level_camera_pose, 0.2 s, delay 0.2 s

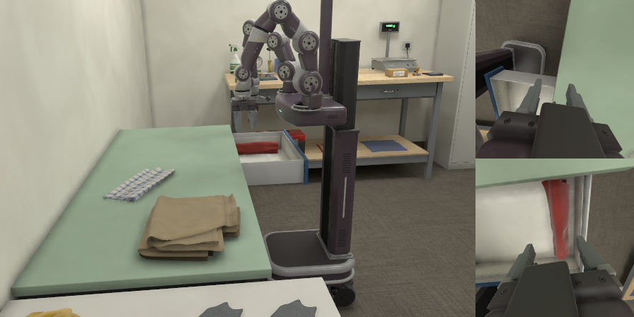R 68 565 2271, -1 100 1, -17 -1 99, 84. L 15 445 1716, 1 100 -1, -100 1 -5, 51. Base. Camera 759, -1 32 95, 100 2 0
R517641818499600501483499599084 L504611679501600499400501495051 B500500500

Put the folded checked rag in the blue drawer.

R514634812499600500469500595080 L499614680501600500400501498051
